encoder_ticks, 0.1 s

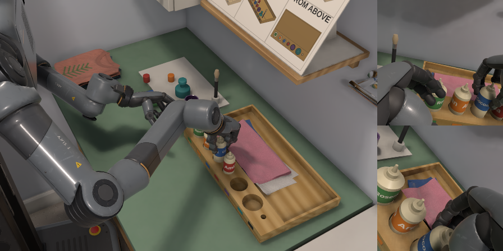R joints 26 44 -49 102 36 -52 22, 575 -124 93, -2 -1 -100, 84 54 -2, 28, tips 17 23 123, 25 68 125, 6 67 125, -14 43 56. L joints -9 24 -53 110 -46 -42 126, 450 -23 124, 40 -67 -62, -88 -48 -5, 56, tips 17 -10 124, 27 -83 125, 6 -83 125, -13 -40 67. Torso joints 742. Camera 261 -930 991, 19 70 -69, 96 -27 -1
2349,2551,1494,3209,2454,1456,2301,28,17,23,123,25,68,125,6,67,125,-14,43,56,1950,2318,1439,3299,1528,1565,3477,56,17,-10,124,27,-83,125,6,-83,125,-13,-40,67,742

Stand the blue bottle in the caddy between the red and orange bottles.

2347,2546,1490,3199,2449,1465,2299,14,19,39,120,24,60,123,6,59,122,-13,43,56,1949,2318,1439,3299,1529,1565,3477,57,17,-10,124,27,-82,125,6,-83,125,-13,-40,66,742
